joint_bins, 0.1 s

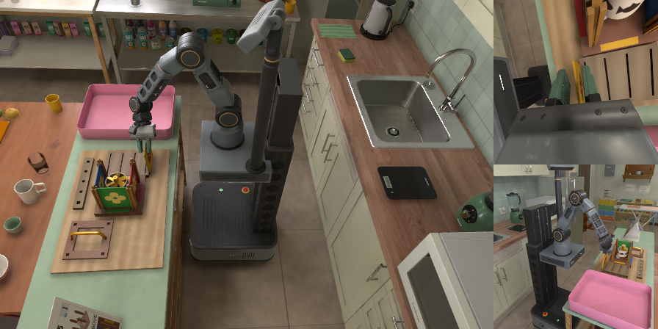R joints 0 20 126 51 51 50, 408 111 149, -5 60 -79, 100 2 -5, 24. Torso joints 516. Base. Camera 106 1133 1336, -8 -62 -78, -100 4 7

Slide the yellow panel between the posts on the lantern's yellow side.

128 128 128 128 128 128 37 128 128 128 128
